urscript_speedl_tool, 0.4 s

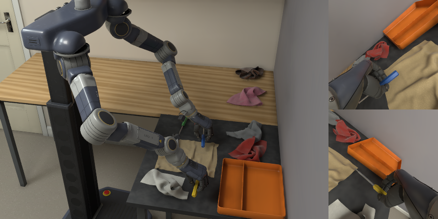R 118 1060 1104, 4 100 6, 99 -4 -14, 12, tips 15 32 124, 20 60 125, 3 58 125, -12 56 122, -27 56 109. L 173 1081 1432, 4 100 0, -98 4 21, 13, tips 16 -33 124, 21 -61 126, 4 -60 125, -13 -58 121, -27 -57 110. Base. Camera 1129, -1 54 84, 100 1 0

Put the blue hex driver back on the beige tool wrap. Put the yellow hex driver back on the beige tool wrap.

speedl(in_tool([-0.005, -0.019, -0.014, 0.01, 0.03, -0.07]), a=5) # right
rq_move(255) # right
set_thumb([0.000, 0.000, 0.000]) # right
set_index([0.000, 0.000, 0.000]) # right
set_middle([0.000, 0.000, 0.000]) # right
set_ring([0.000, 0.000, 0.000]) # right
set_little([0.000, 0.000, 0.000]) # right
speedl(in_tool([0.146, 0.018, -0.001, 0.00, 0.00, 0.00]), a=5) # left
rq_move(255) # left
set_thumb([0.000, 0.000, 0.000]) # left
set_index([0.000, 0.000, 0.000]) # left
set_middle([0.000, 0.000, 0.000]) # left
set_ring([0.000, 0.000, 0.000]) # left
set_little([0.000, 0.000, 0.000]) # left
set_base([0.000, 0.000, 0.000])
